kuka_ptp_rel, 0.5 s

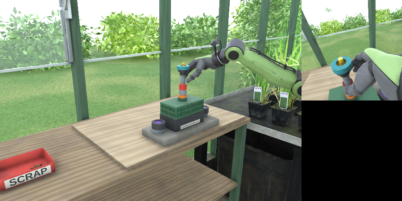R joints -3 24 127 -68 83, 519 -256 251, 60 35 -71, 57 -82 8, 47, tips 15 16 125, 24 78 126, 6 78 126, -10 41 66. Torso joints 840. Base. Camera 224 755 486, 40 -87 -31, -91 -41 -2

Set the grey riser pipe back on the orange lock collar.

PTP_REL {A1 -10.39, A2 16.58, A3 6.78, A4 -0.12, A5 19.26}
GRIP(60.2)
